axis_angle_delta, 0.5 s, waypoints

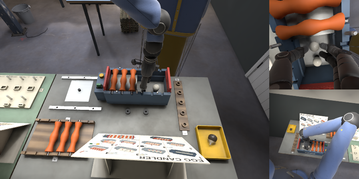R 541 -12 908, 6 -8 -99, -100 -7 -5, 35, tips 0 -30 176, 15 27 178, -15 28 178. Base. Camera 1013 112 1570, -52 -20 -83, -34 94 -2

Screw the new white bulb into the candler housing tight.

position: -0.1 0.6 -0.1; rotation: -0.18 0.12 0.98 55.9; gripper: 3.5; thumb: 0.0 0.0 0.0; index: 0.0 0.0 0.0; middle: 0.0 0.0 0.0
base: 0.0 0.0 0.0
